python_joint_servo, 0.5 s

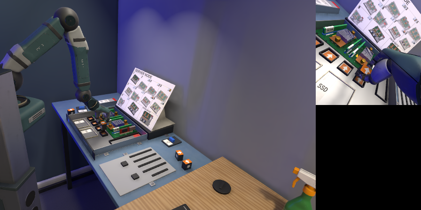R joints 46 41 136 -34 3, 366 -290 920, 2 2 -100, 67 -74 0, 11, tips 16 29 124, 15 66 125, 7 45 63. Torso joints 766. Base. Camera -711 -636 1548, 92 3 -40, 8 -99 9
arm.servo_j([0.798, 0.717, 2.375, -0.599, 0.048])
arm.gripper.move(0.011)
arm.move_thumb(0.016, 0.029, 0.124)
arm.move_index(0.015, 0.066, 0.125)
arm.move_middle(0.007, 0.045, 0.063)
torso.move(0.766)
base.move(0.000, 0.000, 0.000)

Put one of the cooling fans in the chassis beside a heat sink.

arm.servo_j([0.838, 0.757, 2.370, -0.635, 0.040])
arm.gripper.move(0.000)
arm.move_thumb(0.018, 0.052, 0.116)
arm.move_index(0.019, 0.043, 0.117)
